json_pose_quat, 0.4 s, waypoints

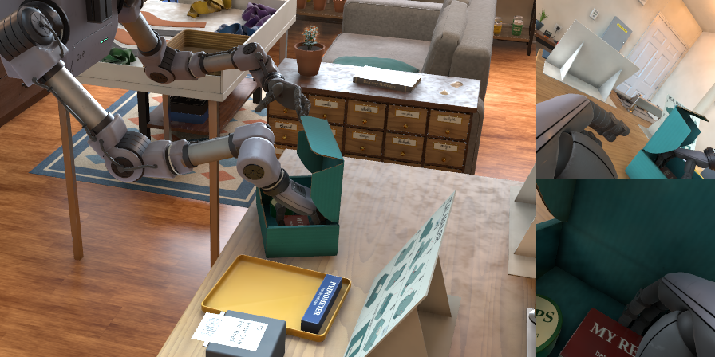R 637 -146 862, -7 16 -98, 93 37 0, 53, tips 15 12 124, 24 80 125, 5 81 125, -14 81 122, -35 79 110. L 497 209 986, -2 -97 -26, -99 5 -12, 96, tips 15 12 123, 25 -101 126, 5 -107 125, -16 -106 122, -39 -100 104. Base. Camera 969 -1665 1781, -23 86 -46, 96 27 2
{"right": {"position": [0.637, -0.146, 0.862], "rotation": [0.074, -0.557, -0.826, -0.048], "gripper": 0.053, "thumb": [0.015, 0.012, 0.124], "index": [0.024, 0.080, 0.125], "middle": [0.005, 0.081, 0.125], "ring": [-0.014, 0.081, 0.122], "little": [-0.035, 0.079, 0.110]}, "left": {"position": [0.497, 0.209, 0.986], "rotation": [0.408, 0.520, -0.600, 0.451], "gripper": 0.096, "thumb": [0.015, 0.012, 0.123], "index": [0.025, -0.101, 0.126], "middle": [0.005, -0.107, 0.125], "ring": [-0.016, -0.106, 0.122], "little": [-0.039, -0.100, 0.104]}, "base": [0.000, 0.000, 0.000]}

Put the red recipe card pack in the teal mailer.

{"right": {"position": [0.637, -0.146, 0.860], "rotation": [0.073, -0.558, -0.825, -0.048], "gripper": 0.060, "thumb": [0.015, 0.007, 0.124], "index": [0.024, 0.085, 0.125], "middle": [0.005, 0.086, 0.125], "ring": [-0.014, 0.085, 0.122], "little": [-0.036, 0.084, 0.110]}, "left": {"thumb": [0.016, 0.013, 0.123], "index": [0.026, -0.105, 0.125], "middle": [0.005, -0.106, 0.126], "little": [-0.040, -0.102, 0.103]}}
